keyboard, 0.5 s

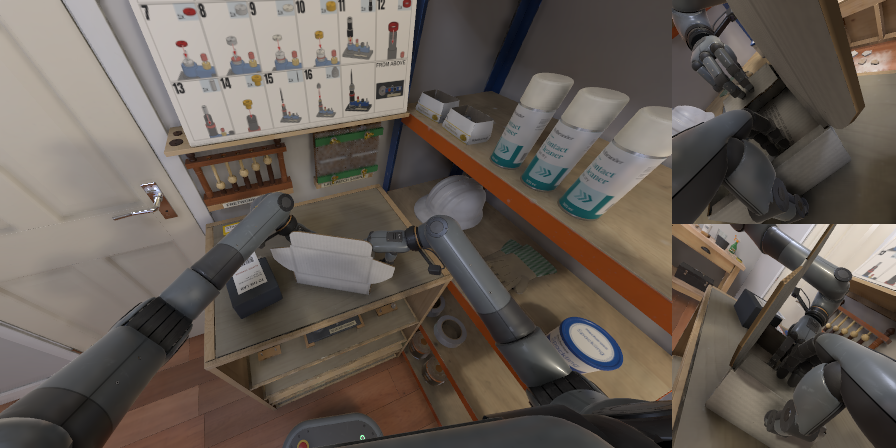R 93 575 392, -35 94 6, -92 -35 17, 41, tips 17 18 123, 26 76 125, 6 75 124, -13 41 64. L -78 627 427, 3 100 -1, -98 3 20, 64, tips 17 -7 124, 27 -87 125, 6 -88 124, -13 -40 67. Base. Head -7 47. Camera 653, 0 73 68, 100 0 0

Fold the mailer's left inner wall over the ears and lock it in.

R> a5 f8 w5 k2 l11 x18 thumb 0 6 0 index 0 -3 0 middle 0 -2 1 L> z2
